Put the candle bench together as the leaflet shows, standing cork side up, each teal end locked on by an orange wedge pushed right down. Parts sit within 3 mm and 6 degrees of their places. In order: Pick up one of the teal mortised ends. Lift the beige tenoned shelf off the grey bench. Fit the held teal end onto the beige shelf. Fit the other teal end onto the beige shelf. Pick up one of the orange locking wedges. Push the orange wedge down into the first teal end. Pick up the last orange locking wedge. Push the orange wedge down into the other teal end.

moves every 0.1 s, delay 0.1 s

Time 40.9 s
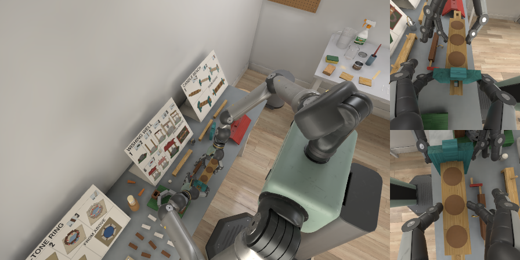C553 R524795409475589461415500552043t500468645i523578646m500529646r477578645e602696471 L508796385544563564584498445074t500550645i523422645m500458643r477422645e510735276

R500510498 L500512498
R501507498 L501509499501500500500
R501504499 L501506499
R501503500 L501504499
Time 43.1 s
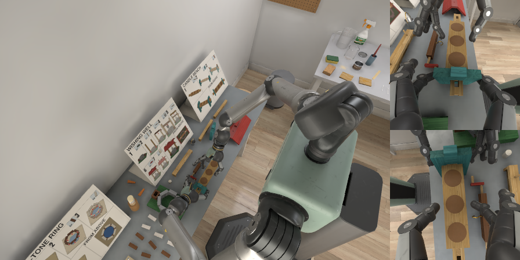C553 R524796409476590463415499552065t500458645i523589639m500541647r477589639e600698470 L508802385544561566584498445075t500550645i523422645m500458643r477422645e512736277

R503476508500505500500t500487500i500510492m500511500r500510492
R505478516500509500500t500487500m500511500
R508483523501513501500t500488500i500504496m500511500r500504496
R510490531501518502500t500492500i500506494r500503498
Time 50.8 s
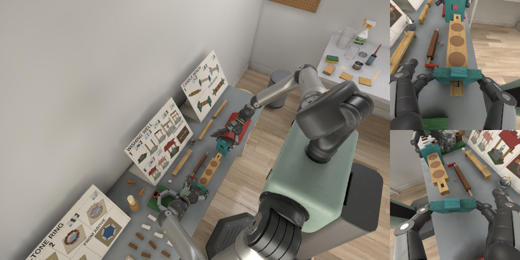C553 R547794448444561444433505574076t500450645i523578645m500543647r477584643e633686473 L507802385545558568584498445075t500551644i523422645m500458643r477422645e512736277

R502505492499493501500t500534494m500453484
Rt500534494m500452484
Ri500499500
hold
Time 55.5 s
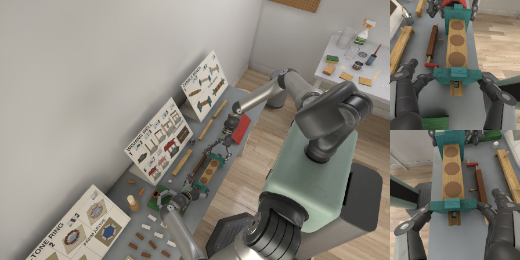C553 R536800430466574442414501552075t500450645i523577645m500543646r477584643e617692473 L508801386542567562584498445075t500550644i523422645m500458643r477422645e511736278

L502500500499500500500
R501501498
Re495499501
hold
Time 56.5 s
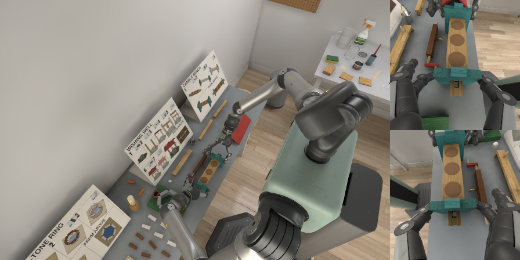C553 R536800430465573441414501552076t500450645i523577645m500543646r477585643e616691473 L508801387541568561584498446075t500551644i523422645m500458643r477422645e511736279

R501501498m500501500r500498501 L502500499m500500502
Rt500500501 Lt500500501m500500503
Rt500499500i500502499m500501499r500499501 Lt500501500
R502497500t500495501i500506497m500505500r500505497 L500498498t500505501i500498499m500496502r500498499
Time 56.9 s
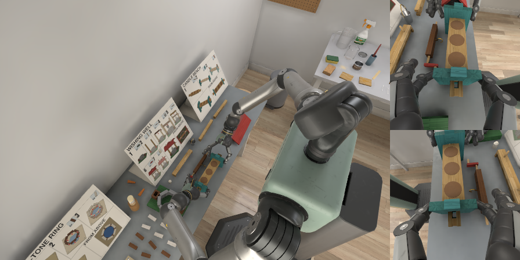C553 R536800430466573441414501552080t500448645i523577645m500545647r477583643e616691473 L508802387542568561584497446080t500553645i523422645m500455646r477422645e511736279

R502494501t500489500i500513493m500514500r500512492 L499495496t500511501i500488494m500488501r500488494
R502490503t500488500i500514492m500514500r500513491 L497490494t500512500i500483491m500485500r500483491
R504486505t500493500i500513492m500509500r500511491 L496486492t500508500i500486492m500490500r500486492
R504479507i500511493r500507494 L495480491t500503499i500487491m500496499r500487491
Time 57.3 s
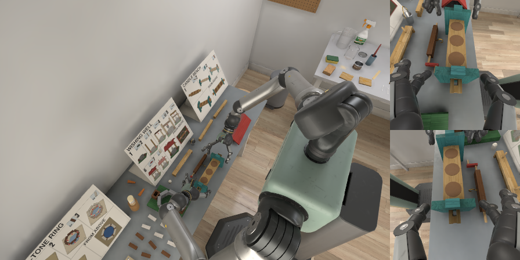C553 R537797431466573441414501552102t500438645i523590638m500558647r477595636e617690474 L507799385541568561584497446102t500563645i523409638m500443647r477409638e510736278

R505473507t500501500i500509494 L495475490i500491493r500491493
R505470507499500500500i500507495r500503497 L495471491t500499500i500493494r500493494
R504472505t500503500 L496473492t500498500
R502477504 L497478494t500497500
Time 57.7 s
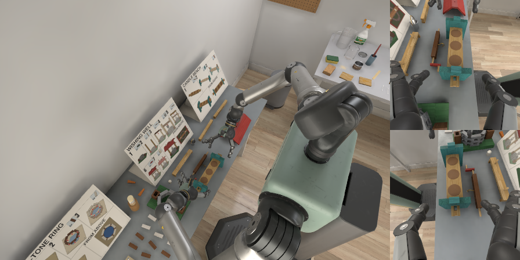C553 R539786435465573441414501552104t500438646i523601631m500559647r477595636e623684475 L505788382541568561584498446105t500564645i523399631m500441646r477399631e508733273

R502483502 L498484496t500497500i500497497r500497497
R501490500i500501499r500505496 L499491497
hold
hold
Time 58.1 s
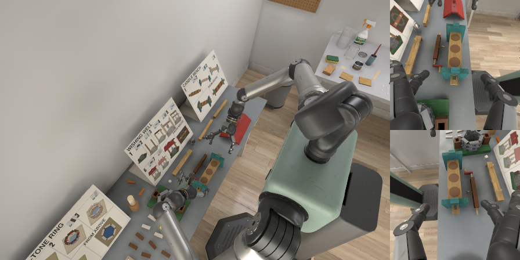C553 R540780436466573441414502552102t500440646i523602629m500559647r477596635e626680476 L504782381541568561584497446102t500561645i523400632m500441646r477400632e506732271

Rr500504497
Rr500503497
Rt500497500m500502500r500503497
Rt500492500m500507500
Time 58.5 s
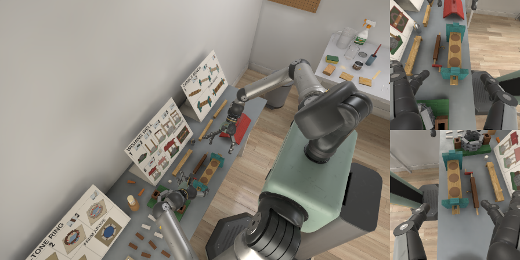C553 R540780436466573441414502552102t500440646i523603629m500560647r477599632e626680476 L504782381542568561584497446102t500561645i523400631m500441646r477400631e506732271

Rt500488500m500511500r500503498
Rt500488500m500512500
hold
Rt500496499
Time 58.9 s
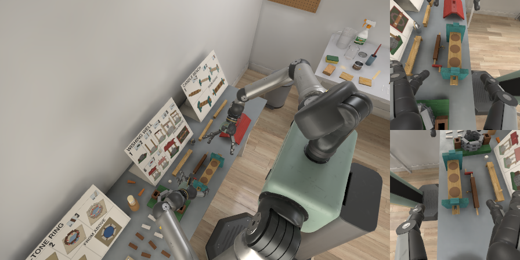C553 R540780436466573441414502552126t500427646i523603629m500572647r477603629e626680476 L504782381542568561584497446102t500561645i523400631m500441646r477400631e506732271

hold
hold
hold
Rt500499500 B501502507
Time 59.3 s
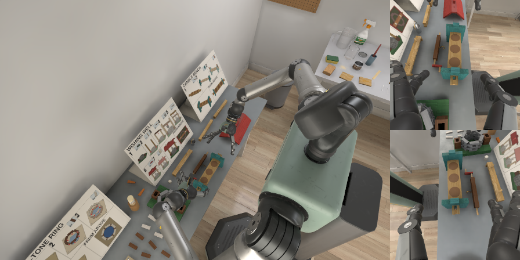C553 R540780436466573441414502552126t500425645i523603629m500574647r477603629e626680476 L504782381542568561584497446102t500561645i523400631m500441646r477400631e506732271

B503504518
R499499498 B505508531
B507511543
B509514554
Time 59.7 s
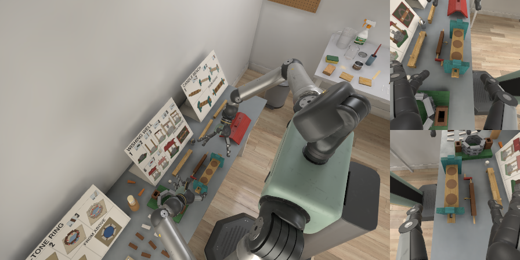C553 R531780431469573438411502546126t500424645i523603629m500574647r477603629e617680476 L499782374537568563587497451102t500561645i523400631m500441646r477400631e508732266

B510516564
B510518570
B511518573
B511519577
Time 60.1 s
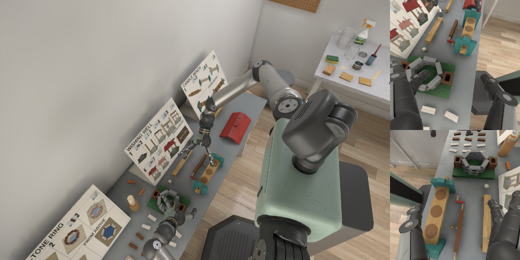C553 R505780412482573434404502528126t500424645i523603629m500574647r477603629e584680474 L485783349525568569595497469102t500561645i523400631m500441646r477400631e515732247

B511519577
L501499499 B511519574
B511517567
B509515559
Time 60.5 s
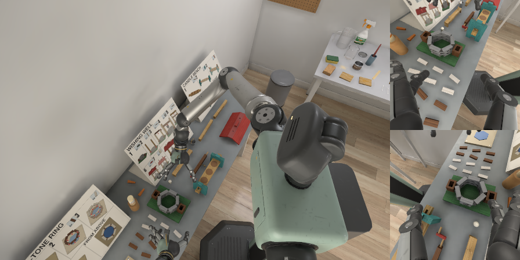C553 R482780385498573431400502505126t500424645i523603629m500574647r477603629e544680462 L477783319508568573600497491102t500561645i523400631m500441646r477400631e528732226

B508512552
B506509540
B504507528
B502504514
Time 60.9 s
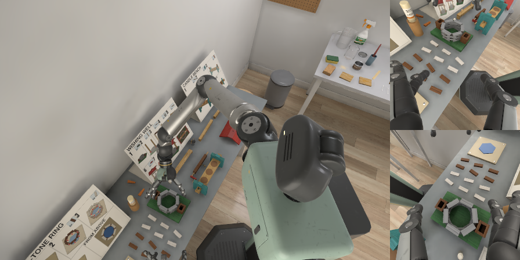C553 R471780365507573432400502491126t500424645i523603629m500574647r477603629e519680450 L475782300498568574600497505102t500561645i523400631m500441646r477400631e540732213

hold
hold
hold
hold
